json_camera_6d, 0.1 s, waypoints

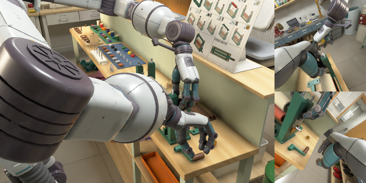R 189 183 877, 25 90 37, 88 -37 31, 25, tips 21 35 153, 30 80 155, 5 80 154. L 154 35 998, -14 91 39, -40 -41 82, 30, tips 21 -33 153, 30 -83 154, 6 -84 154. Base. Camera 672, -4 -88 -47
{"right": {"position": [0.189, 0.183, 0.877], "rotation": [-0.411, -0.244, 0.878, 0.876, -0.373, 0.306], "gripper": 0.025, "thumb": [0.021, 0.035, 0.153], "index": [0.030, 0.080, 0.155], "middle": [0.005, 0.080, 0.154]}, "left": {"position": [0.154, 0.035, 0.998], "rotation": [-0.903, 0.043, -0.427, -0.405, -0.414, 0.815], "gripper": 0.030, "thumb": [0.021, -0.033, 0.153], "index": [0.030, -0.083, 0.154], "middle": [0.006, -0.084, 0.154]}, "base": [0.000, 0.000, 0.000]}

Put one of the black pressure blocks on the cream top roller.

{"right": {"position": [0.189, 0.183, 0.877], "rotation": [-0.409, -0.247, 0.878, 0.878, -0.370, 0.304], "gripper": 0.025, "thumb": [0.022, 0.035, 0.154], "index": [0.030, 0.080, 0.154], "middle": [0.005, 0.080, 0.154]}, "left": {"position": [0.154, 0.035, 0.996], "rotation": [-0.901, 0.037, -0.431, -0.407, -0.410, 0.816], "gripper": 0.030, "thumb": [0.021, -0.033, 0.153], "index": [0.030, -0.083, 0.154], "middle": [0.006, -0.084, 0.154]}, "base": [0.000, 0.000, 0.000]}
